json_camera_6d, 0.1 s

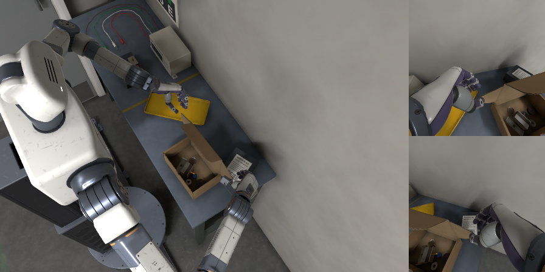R 115 155 1267, -35 -7 93, 81 -51 27, 24, tips 15 27 124, 21 67 125, 4 67 125, -12 67 122, -28 69 109. L -96 -113 1392, 31 78 54, -81 51 -27, 25, tips 15 -27 124, 21 -66 125, 4 -67 125, -12 -67 122, -28 -69 109. Base. Camera 2230, 2 -43 -90
{"right": {"position": [0.115, 0.155, 1.267], "rotation": [-0.461, -0.855, -0.238, 0.815, -0.514, 0.268], "gripper": 0.024, "thumb": [0.015, 0.027, 0.124], "index": [0.021, 0.067, 0.125], "middle": [0.004, 0.067, 0.125], "ring": [-0.012, 0.067, 0.122], "little": [-0.028, 0.069, 0.109]}, "left": {"position": [-0.096, -0.113, 1.392], "rotation": [0.491, 0.356, -0.795, -0.814, 0.513, -0.273], "gripper": 0.025, "thumb": [0.015, -0.027, 0.124], "index": [0.021, -0.066, 0.125], "middle": [0.004, -0.067, 0.125], "ring": [-0.012, -0.067, 0.122], "little": [-0.028, -0.069, 0.109]}, "base": [0.000, 0.000, 0.000]}

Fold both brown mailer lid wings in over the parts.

{"right": {"position": [0.110, 0.152, 1.280], "rotation": [-0.466, -0.851, -0.241, 0.810, -0.520, 0.271], "gripper": 0.024, "thumb": [0.015, 0.027, 0.124], "index": [0.021, 0.067, 0.125], "middle": [0.004, 0.067, 0.125], "ring": [-0.012, 0.067, 0.121], "little": [-0.027, 0.069, 0.109]}, "left": {"position": [-0.093, -0.098, 1.404], "rotation": [0.491, 0.356, -0.795, -0.814, 0.512, -0.273], "gripper": 0.025, "thumb": [0.015, -0.026, 0.124], "index": [0.021, -0.067, 0.126], "middle": [0.004, -0.066, 0.125], "ring": [-0.012, -0.067, 0.122], "little": [-0.028, -0.069, 0.109]}, "base": [0.000, 0.000, 0.000]}
